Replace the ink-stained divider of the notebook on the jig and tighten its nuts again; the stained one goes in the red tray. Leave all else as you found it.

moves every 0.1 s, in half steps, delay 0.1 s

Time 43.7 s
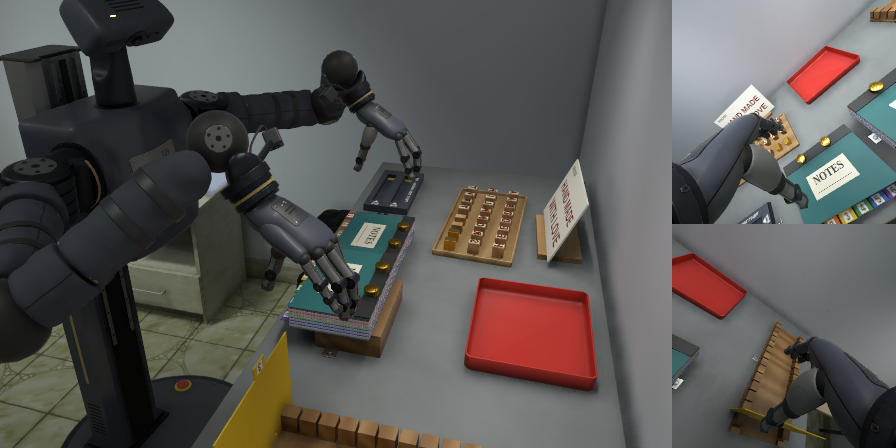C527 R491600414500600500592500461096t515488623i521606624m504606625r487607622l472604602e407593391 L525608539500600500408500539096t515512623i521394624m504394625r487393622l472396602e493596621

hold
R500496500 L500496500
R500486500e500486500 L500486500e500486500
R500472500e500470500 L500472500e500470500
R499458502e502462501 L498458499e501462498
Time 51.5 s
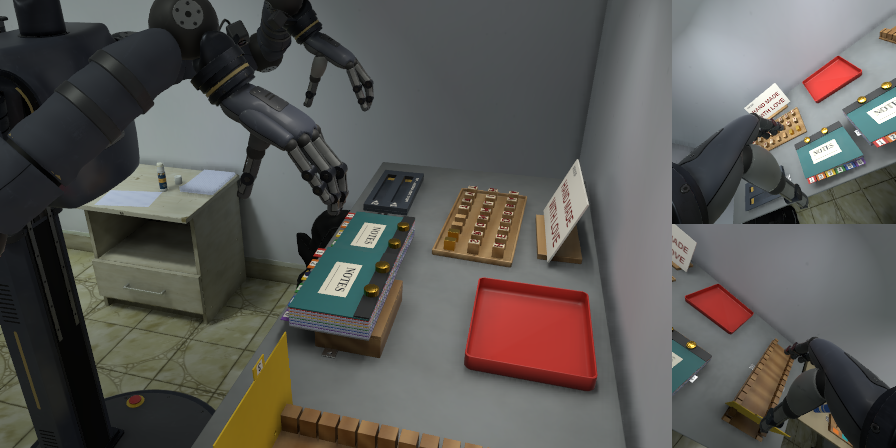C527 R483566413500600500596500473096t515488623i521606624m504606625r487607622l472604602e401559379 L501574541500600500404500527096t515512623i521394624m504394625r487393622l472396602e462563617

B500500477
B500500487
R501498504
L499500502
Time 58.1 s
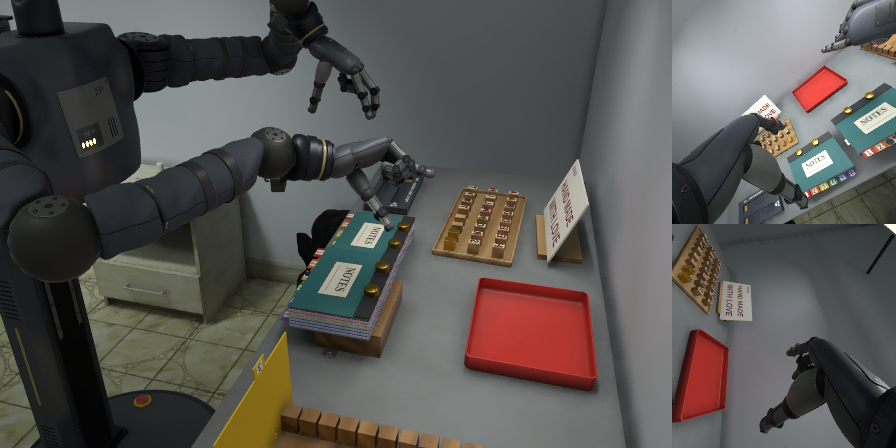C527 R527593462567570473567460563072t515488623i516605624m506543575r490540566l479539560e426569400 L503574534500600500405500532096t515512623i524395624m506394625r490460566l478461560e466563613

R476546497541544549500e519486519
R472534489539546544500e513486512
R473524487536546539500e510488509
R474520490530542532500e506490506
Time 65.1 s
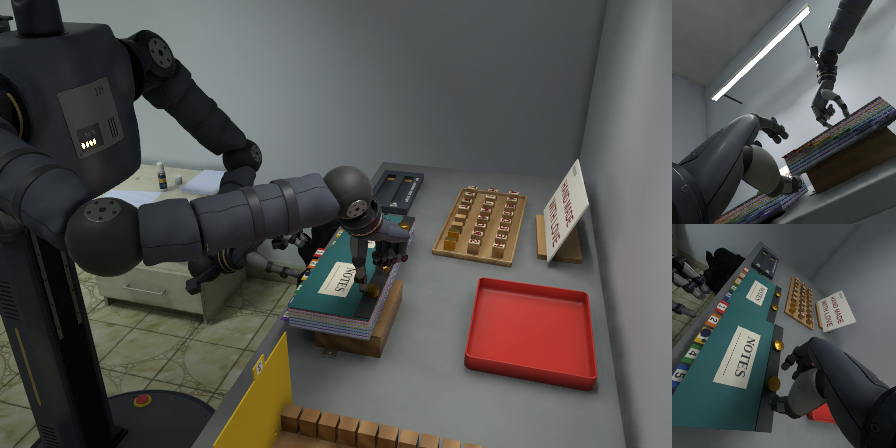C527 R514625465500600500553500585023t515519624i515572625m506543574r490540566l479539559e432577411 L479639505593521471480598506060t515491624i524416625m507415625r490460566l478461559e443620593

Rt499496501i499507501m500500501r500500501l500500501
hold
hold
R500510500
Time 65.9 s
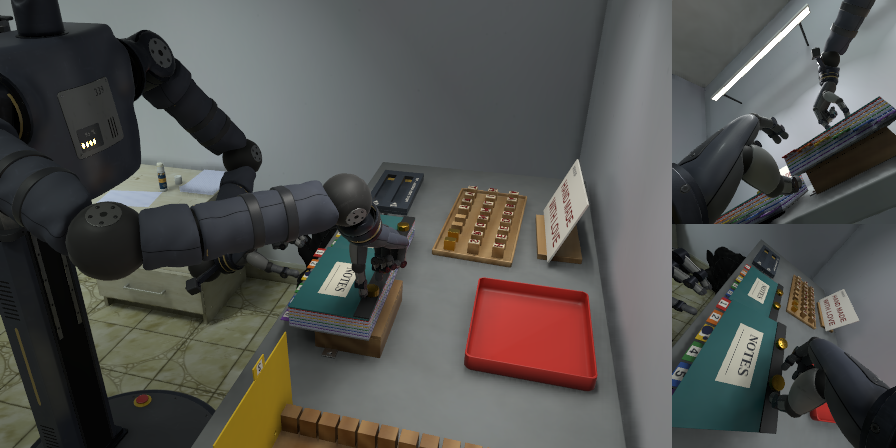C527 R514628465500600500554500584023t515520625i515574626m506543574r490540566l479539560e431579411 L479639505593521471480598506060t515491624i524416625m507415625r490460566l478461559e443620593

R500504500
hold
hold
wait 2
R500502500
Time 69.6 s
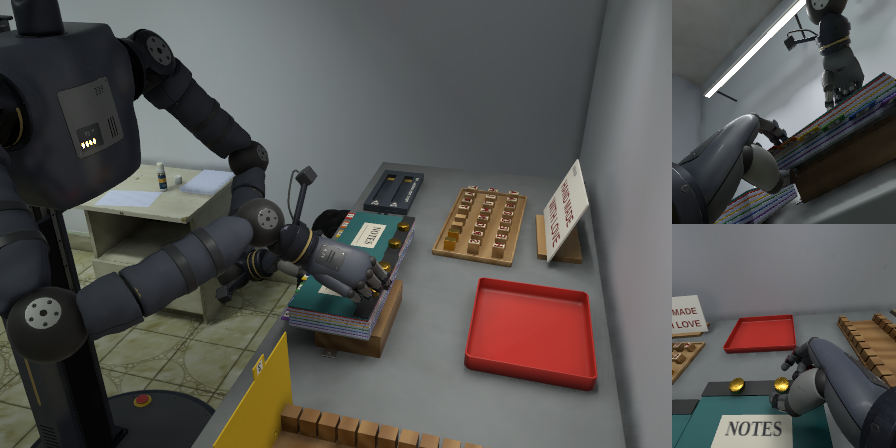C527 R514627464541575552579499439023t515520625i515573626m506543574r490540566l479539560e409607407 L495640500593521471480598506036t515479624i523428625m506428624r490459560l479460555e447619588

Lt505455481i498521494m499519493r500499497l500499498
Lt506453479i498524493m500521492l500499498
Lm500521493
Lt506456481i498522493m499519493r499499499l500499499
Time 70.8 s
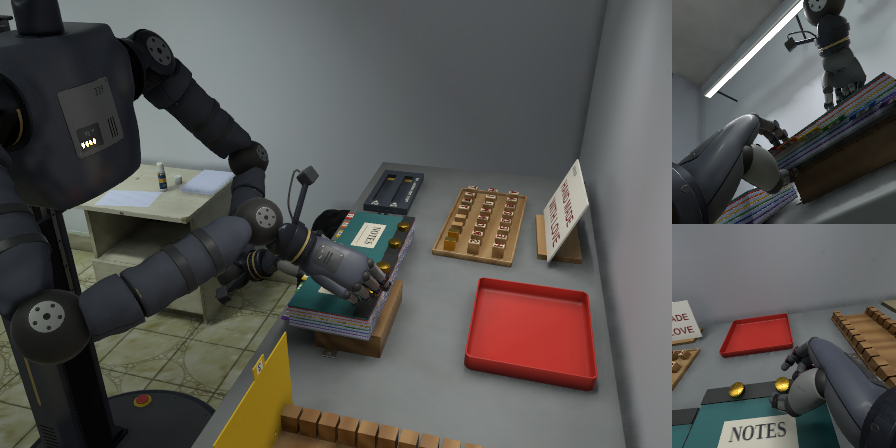C527 R513627464543574552577500436023t515520625i515573626m506543574r490540566l479539560e409607408 L495640500593520471481598506034t515479624i524429625m506429624r490457556l478458551e447619588

Lt505456481i497521493m500518493
Lt505458482i497520494m500518494
Lt505459483m500517494
Lt505459484
Li499519495
hold
Lt504459484m499516495
Lt504460484
hold
Lt504459484m499517494
Lt505454480i497522493m499519493
Lt505453478i497523492m499520492
hold
Lt506453478i498523493
Lt506451477i498524493m499521492
hold
Lt506453478m499520492
Lt505455480i497522493m499519493
Lt505457482i497521494m499518494
Lt505459483i497520494m500517494
Lt505459484i498519494m500516494
Lt504460485m500516495
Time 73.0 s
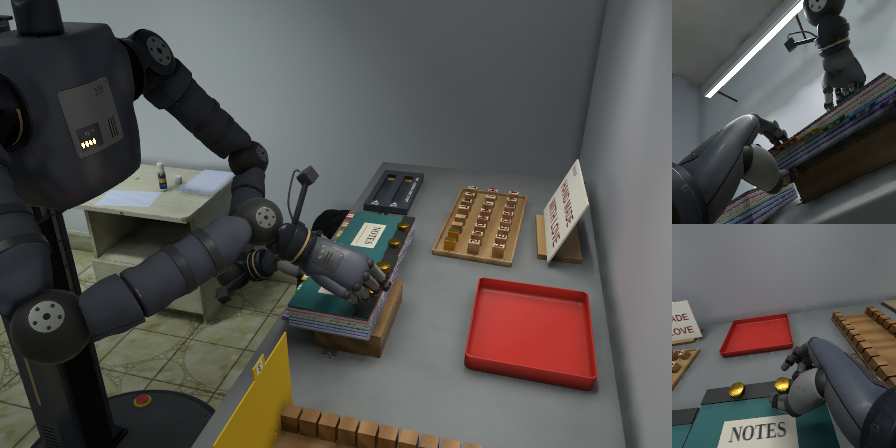C527 R513627464543574552577500436023t515520625i515573626m506543574r490540566l479539560e409607408 L495640500593520470481598506035t515479624i523429625m506429624r490457556l478458551e447619588

hold
Li498519495
hold
hold
Lt505455481i498521494m499518494
Lt506454479i498522493m499519493
hold
hold
Lt505455480i497522493
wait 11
Lt505457482i498520494m499517494r500499499
Lt506450476i498525492m499521492
Lt507447471i497527490m499523490
Lt507446471m499524490
Li497528490
hold
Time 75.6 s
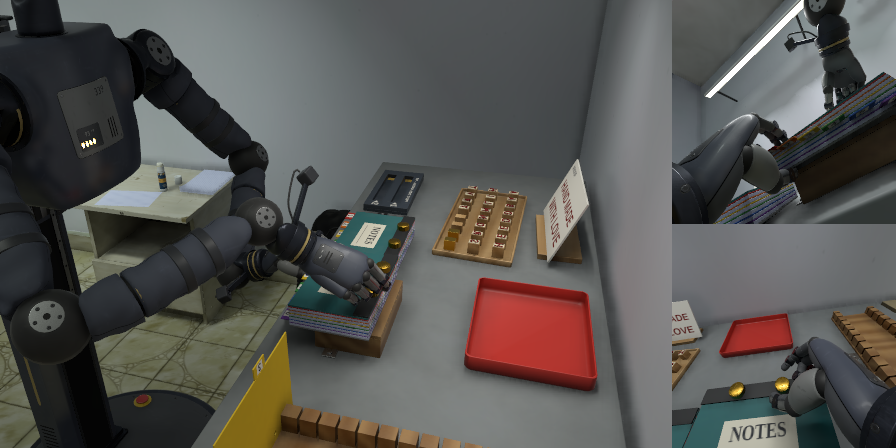C527 R513627464543574552577500436023t515520625i515573626m506543574r490540566l479539560e409607408 L495640500593520470481598506034t515478624i523429625m507429624r490457555l478458551e447619588

Lt507447472i497527490r499500500
Lt507449474i496525491m499522491
Lt506451477i496524492m499521492
Lt506452477i498523492m499520492
Lt506453478i498523493
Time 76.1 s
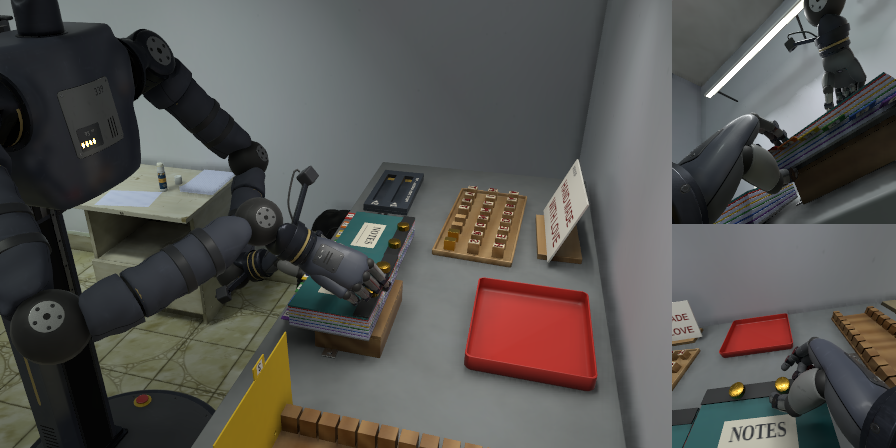C527 R513627464543574552577500436023t515520625i515573626m506543574r490540566l479539560e409607408 L495640500593520470481598506035t515479624i523429625m507429624r489457555l478458551e447619588

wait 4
Lt506453479m499520493
hold
Lt506454479
Lm498519493
Li497522493
hold
hold
Lt506452477i498523492m500520492
Li499524492m500521492
hold
Lt506451477
Lt506452477
Lt506453478i497523493m499520492
hold
Lt506454479
Lm499519493
Li497522493
hold
hold
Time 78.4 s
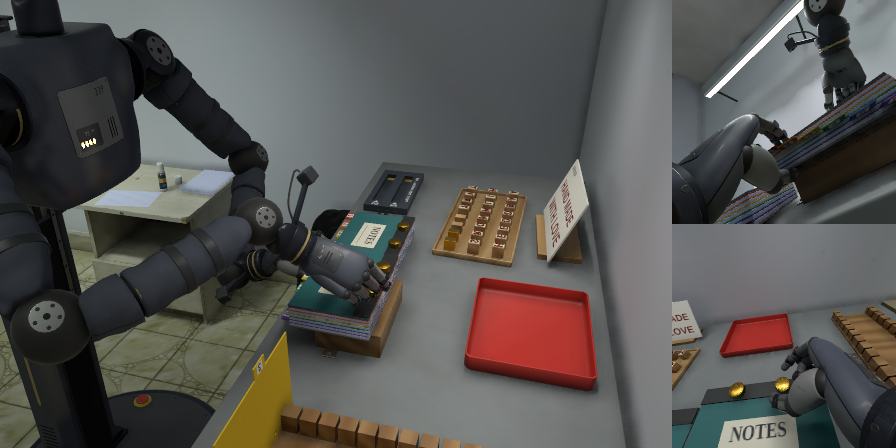C527 R513627464543574552577500436023t515520625i515573626m506543574r490540566l479539560e409607408 L495640500593520470481598506034t515479624i523429625m507429625r489457555l478458551e447619588

Lt506453478i498523493m499520493
Lt506452478
hold
Lt506453478m499520492
Lt505454479
hold
Lm499519493
hold
hold
hold
hold
hold
hold
Li498522493
hold
hold
hold
hold
hold
Li497522493
hold
hold
Lt506454479
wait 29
R499508497
R499516497
R499518497 Lt506453479
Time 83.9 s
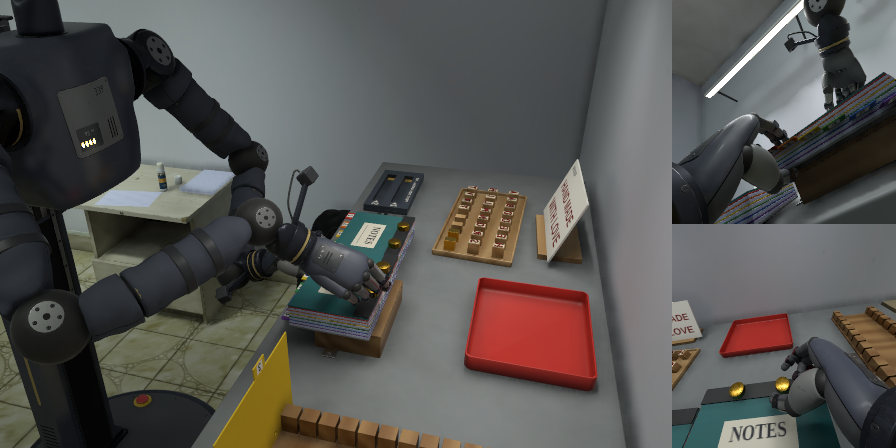C527 R513628464543574552577500436023t515520625i515573626m506543574r490540566l479539560e409608408 L495640500593520470481598506035t515479624i524429625m507429624r489457555l478458551e447619588

R498514499
R498508499
hold
Lt506454479
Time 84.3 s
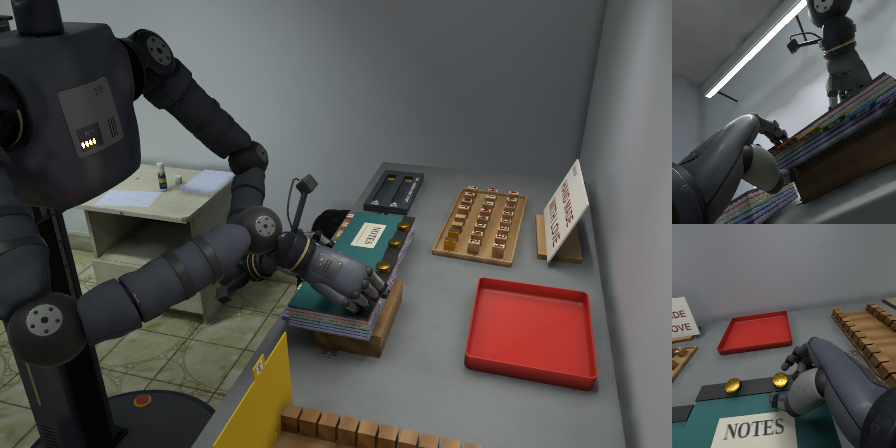C527 R513631464543574552577500436023t515520625i515573626m506543574r490540566l479539560e408609408 L495640500593520470481598506035t515479624i524429625m507429625r489457555l478458551e447619588

Rt500501500i500498500
hold
R500500500t500509500i500491500 Lt506453479m498520493
R499500502t500506499i500493499
Rt502523493i503477493m500500498r500500498l500500498
Rt500505500i500497500m500501500r499500500l501500500
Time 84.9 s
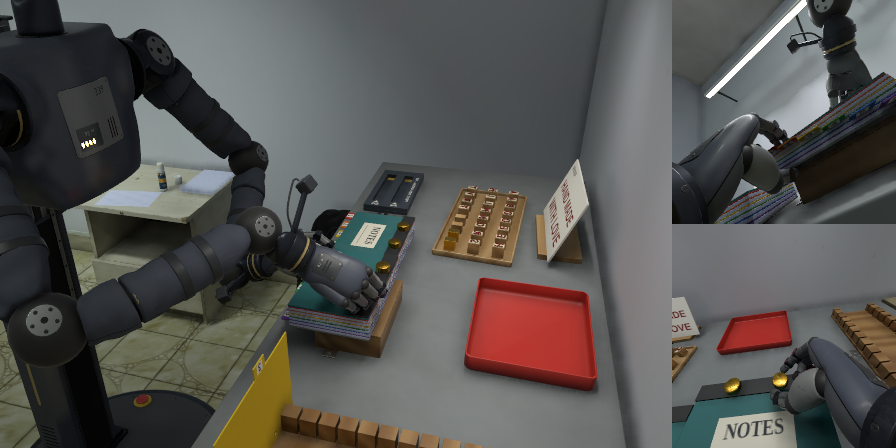C527 R513631464543574552577500436013t515527624i515567625m506543574r490540566l479539560e408609408 L495640500593520470481598506035t515479624i523429625m505429625r489457555l478458551e447619588

Rt500500501i500498500
Rt502520494i503477492m500500499r500500499l500500499 Lt506453478i498523493
Rt505539480i508459477m500500497r500500497l500500497 Lm500520492
Rt507547470i511453468
Rt507546471m500500497r500500497l501501497
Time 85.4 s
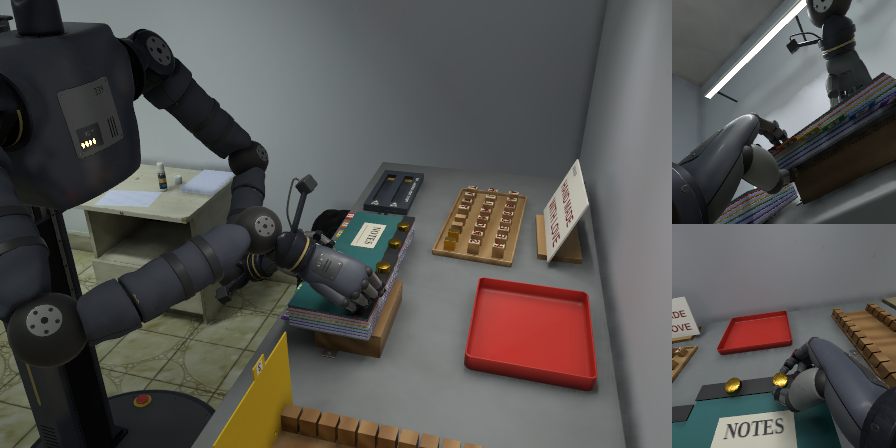C527 R513631464543574552577500436007t515532624i515564625m506544572r490540564l479539557e408609408 L495640500593520470481598506035t515479624i524429625m506429625r489457555l478458551e447619588

Rt508547471i511451467m500500497r500500497
Rt507543474m500500497l501501498
Rt507541474i512447466m500500497r500500497l500500498
hold
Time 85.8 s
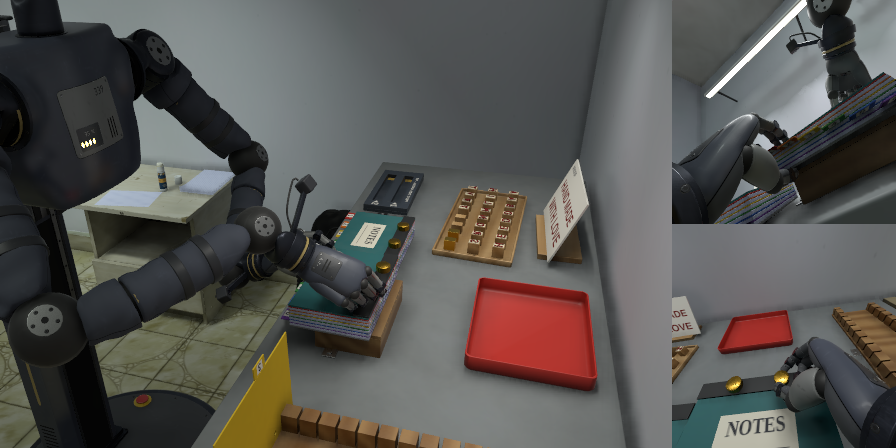C527 R513631464543574552577500437005t515536622i515568624m506544567r490540560l479540554e408609408 L495640500593520470481598506034t515479624i524429625m506429624r489457555l478458551e447619588

Rm500500497r500501497l500500498 Lt506454479
hold
Lm499519493
Rm500501498r500501498l500501499
hold
Lt505453478
Rr500502499l500501499
hold
Lt506454479
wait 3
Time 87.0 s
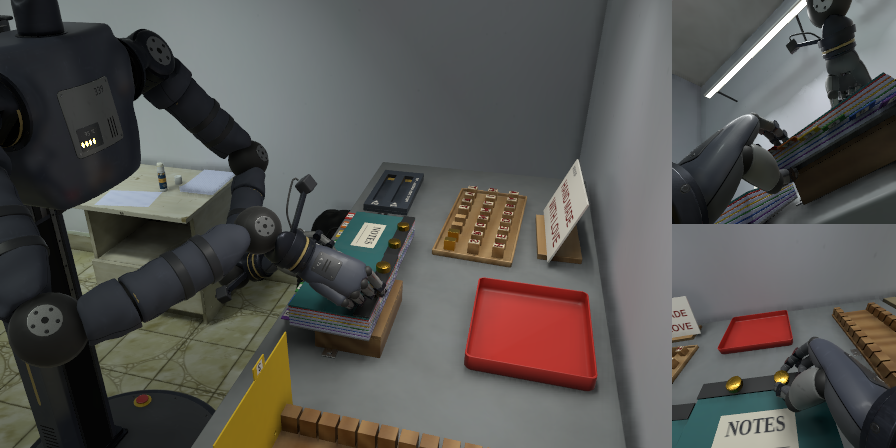C527 R513631464543574552577500437006t515536622i515568624m506545563r490543556l478542551e408609408 L495640500593520470481598506035t515479624i524429625m506429625r489457555l478458551e447619588

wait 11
R502500494499490502500
R504500495499478502500e502474473 Lt505453479
R504500495500472500500t506540475
R504500493500472500500 Lt505454479
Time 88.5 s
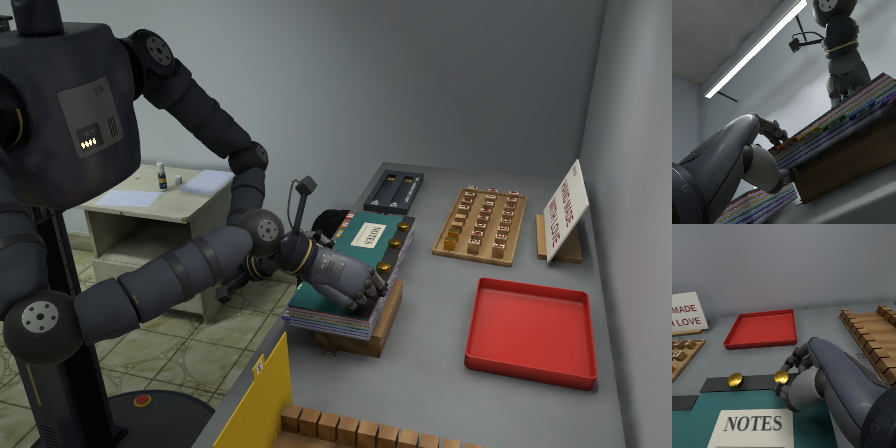C527 R513631464535574557585500447006t516536622i515568624m506545563r490543556l478542551e408605404 L495640500593520470481598506035t515479624i524429625m506429625r489457555l478458551e447619588

R504500495500472500500
R504498495500470500500
R505498497502470501500 Lt505453478m500520493
R505498497502472501500
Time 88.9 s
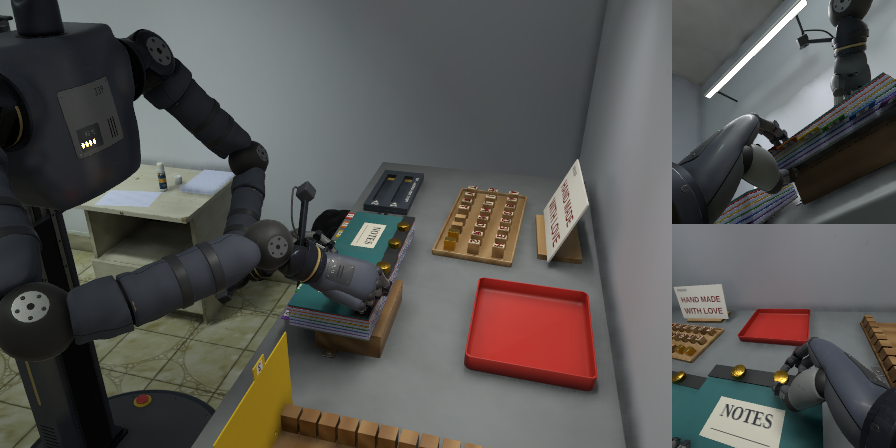C527 R513631464523574563594500466006t519535623i515567624m506545563r490543556l478542551e410599400 L495640500593520471481598506035t515479624i524429625m506429625r489457555l478458551e447619588

R505498497500472500500
R504498499500470500500
R504498499502470501500t502542474
R504498499502470501500 Lt505454479
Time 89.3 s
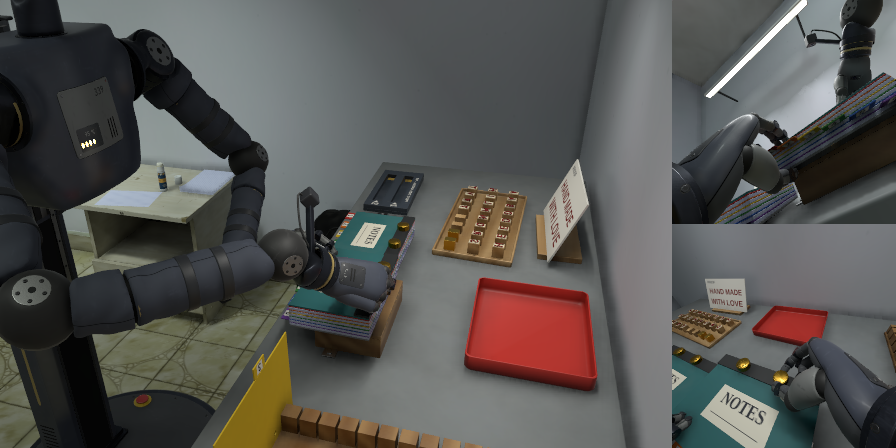C527 R513631463509574566599500486006t519535623i515567624m506545563r490543556l478542551e413593399 L495640500593520471481598506035t515479624i524429625m507429625r489457555l478458551e447619588

R504498499500470500500
R504498501500472500500 Lm499519493
R502498501t502542474
R500498500500494500500
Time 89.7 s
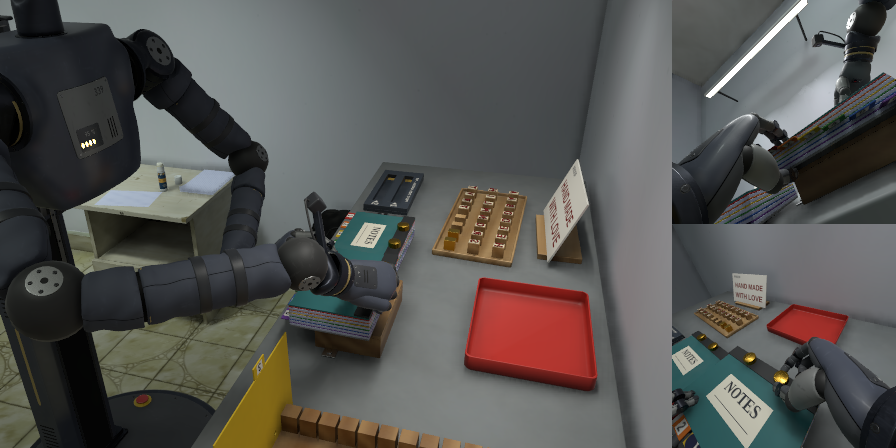C527 R513631463498574567600500503006t516535622i515568624m506545563r490543556l478542551e416593401 L495640500593520471481598506035t515479624i524429625m507429625r489457555l478458551e447619588

hold
L503500499
R503500499t506540476i512447466
hold
hold
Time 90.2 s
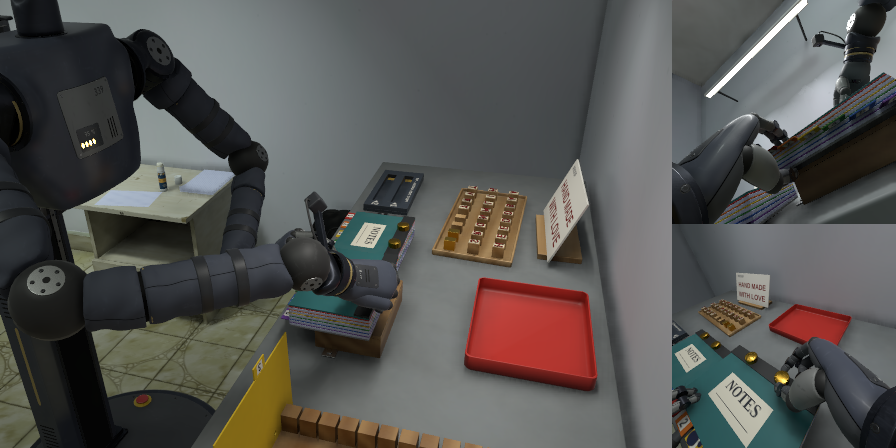C527 R513631464497574567600500504006t514536622i515568624m506545563r490543556l478542551e416593401 L495640500593520471481598506035t515479624i524429625m507429625r489457555l478458551e447619588

hold
hold
hold
hold
Lt506454479
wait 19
Rt505535481i510452474m500500499
Rt503529487i508458481m500501498r499501499l500500499
Rt501515494i504477493m500500499
R503500499t500501500i500501500m500500501r500499500l500500501
Rt500502499i499504500r501499501l500500501e503494499
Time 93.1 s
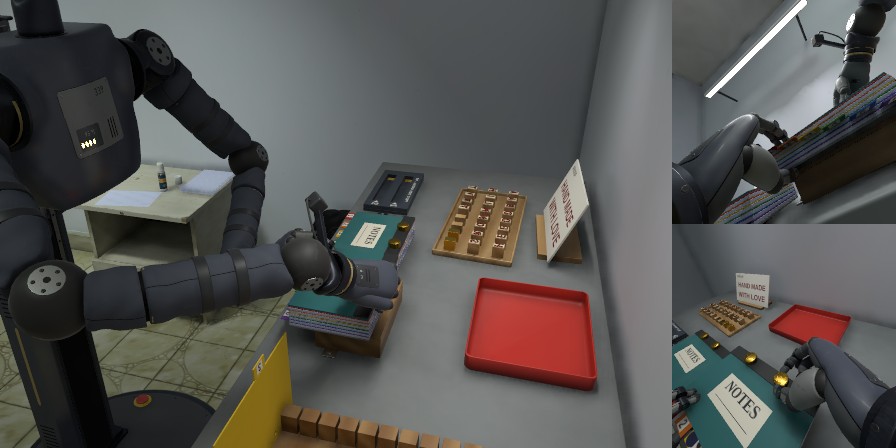C527 R514630463497574567600500504009t514532623i515566625m506545562r490543555l478542550e416593401 L495640500593520471481598506035t515479624i524429625m507429625r489457555l478458551e447619588

Rt500501499i499505500
Rt500499499i500504500
hold
Rt500500499i500500499
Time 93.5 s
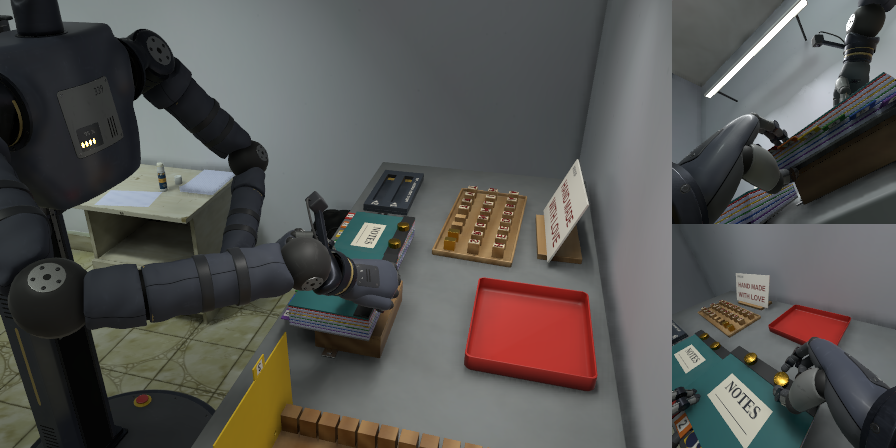C527 R514630463497574567600500504013t514530623i515572624m506545563r491543556l478542551e416592401 L495640500593520471481598506035t515479624i524429625m507429625r489457555l478458551e447619588

Ri500496499
Rt500500499
Ri500497500
R499500502492510504500t501496502i500503502m500499511r499498510l501497508
R499500504476524509500t501502501i501499501m500498509r499498509l501497507
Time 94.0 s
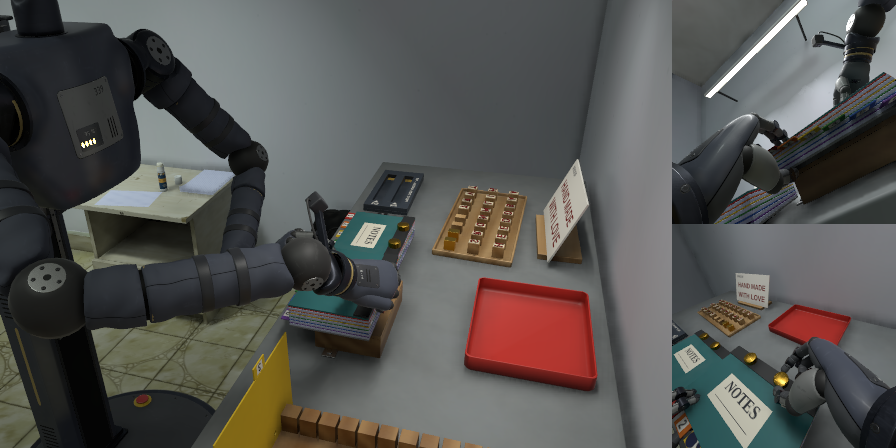C527 R514631463498575566600500503012t514530622i515568624m506545563r491543556l478542551e416591400 L495640500593520471481598506035t515479624i524429625m507429625r489457555l478458551e447619588

R498498506465534512500t502506500i502492499m500499504r499499504l501499503
R498496508460540515500t500496501i500499500m500500502r500500502l500500502
R499496510450550518500t500493501m500500502r500500502
R503498511439558521500m500500502r500500502
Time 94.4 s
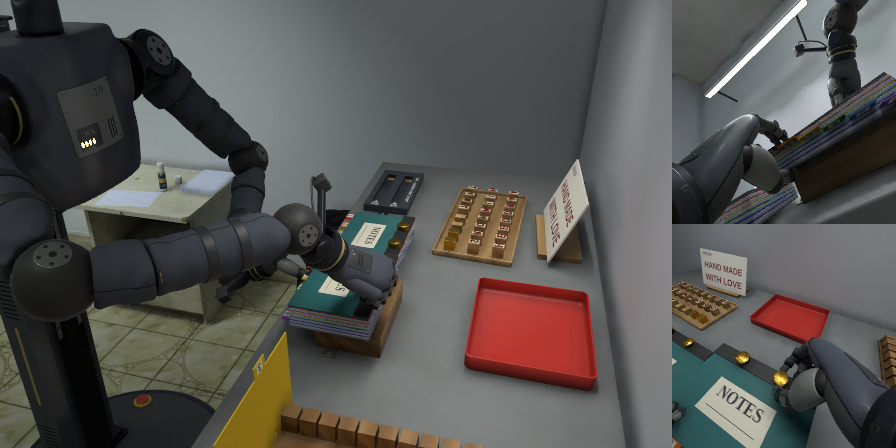C527 R513631464504590544597508476012t515529624i516569625m507543571r490541564l478540557e423582403 L495640500593520471481598506035t515479624i524429625m507429625r489457555l478458551e447619588

R505498512435562522500t500497501m500500502r500500502l501500501
R503496509442556518500t500505500i500496500l501500501
R500496506465534510500
Rt500506500i500496500
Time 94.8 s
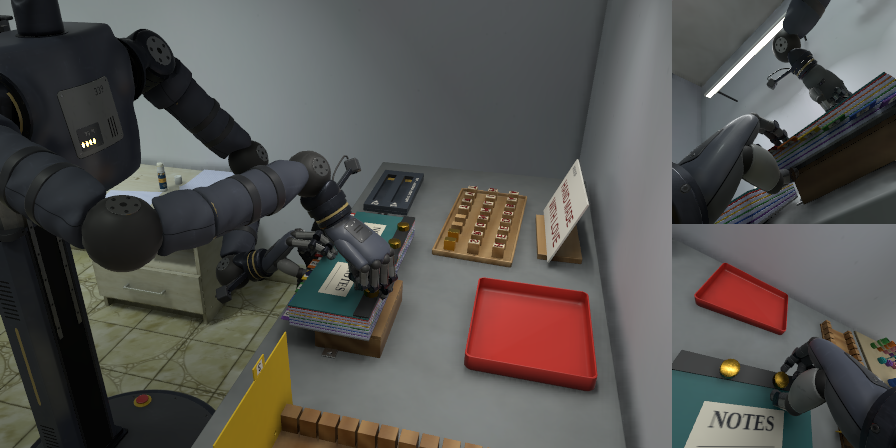C527 R514631464502600506580502440017t515524625i515569625m507543573r490541566l479539559e436578418 L495640500593520471481598506035t515479624i524429625m507429625r489457555l478458551e447619588

Rt500505500i500496500
R499502497499484502500t500503499i500496499r500500499
R502502501499442502500t501509497i502490497m500501498r500500497l500500498e481488454
R500502500502406501500t501515495i502484495m500500497
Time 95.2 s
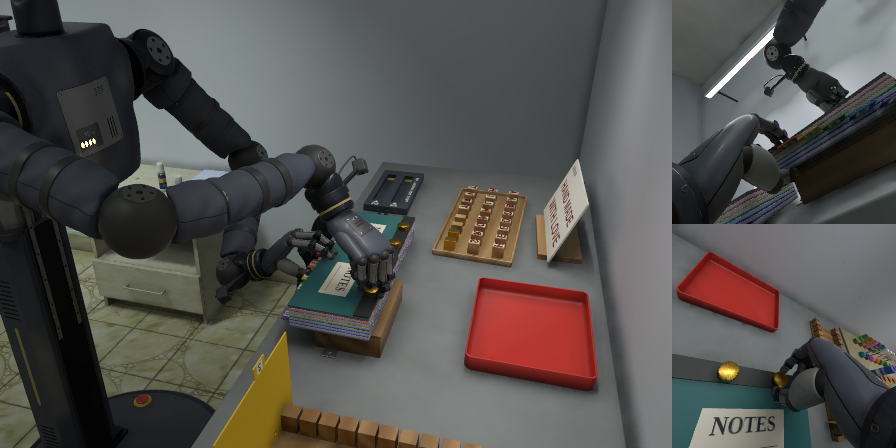C527 R514631465500600500583500444010t515529624i515566625m507543574r490541566l479539559e436576418 L495640500593520471481598506035t516479624i524429625m507429625r489457555l478458551e447619588

R499500497502394501500t501515495m500500497r500500497l501500497
R498500499502394501500t500515495i502485495m500500497r500500497e467478444
R500500500502406501500m500500497r500500497l501501498
R500500500503420499500t500514496i503484495m500500497r500500497l500500498e486482477
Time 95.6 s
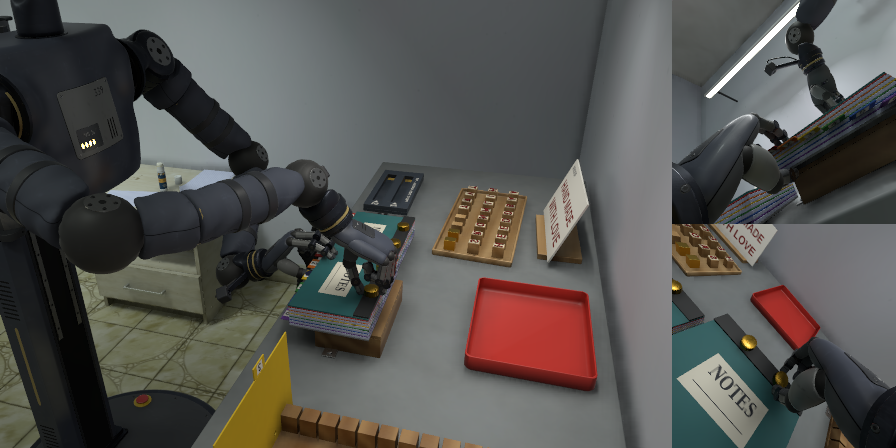C527 R514631464499600500600501507008t516531624i515565625m507543571r490540563l479539557e431574408 L495640500593520471481598506035t515479624i524429625m507429625r489457555l478458551e447619588

R500500500503426499500m500500497r500500497l500500498
R500500500502426501500t499509498i502489498m500500497l500500498
R499500504502426501500t497510497i502486496m500500497r500501497l500501498
R498500508502424501500t496512496i503483495m500500497l500501498
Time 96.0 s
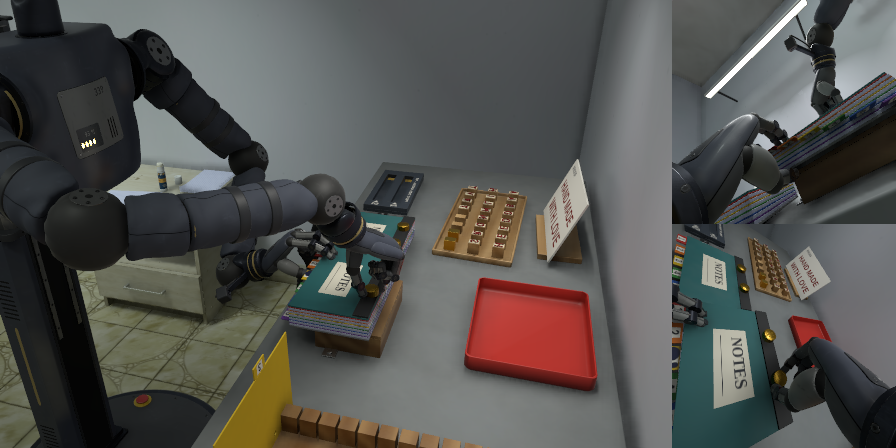C527 R514631463500600499576501565008t518532624i515567626m507544566r490540559l479540554e430573407 L495640500593520471481598506035t515479624i524429625m507429625r489457555l478458551e447619588

R495500509501418503500t500514496r500501498l500501498
R491502510501412503500i503482495m500501498r500501498
R486502510501428503500t502508498i502486496m500501500r500501500 Lt506453478i497522493m499519493
R482502511501460504500t501497501i501494498m500500502r500500503l501499503 Lt506452478i497522493
